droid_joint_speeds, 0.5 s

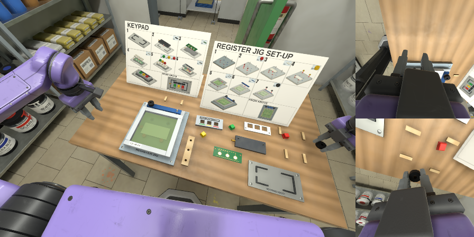R joints 146 103 41 110 -55 -124 -57, 394 -496 965, 1 0 -100, 93 37 1, 27. L joints 162 90 27 124 53 122 -115, 389 375 1013, 0 0 -100, 95 -30 0, 36. Torso joints 752. Base. Head 8 57. Camera 119 9 1455, 54 8 -84, 14 -99 0

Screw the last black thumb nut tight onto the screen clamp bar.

[-0.08, -0.59, -0.14, 0.24, 0.07, 0.57, -0.38, 0.82, 0.00, 0.00, 0.00, 0.00, 0.00, 0.00, 0.00, 0.62, 0.000, 0.000, 0.000, 0.000, 0.00, 0.00]
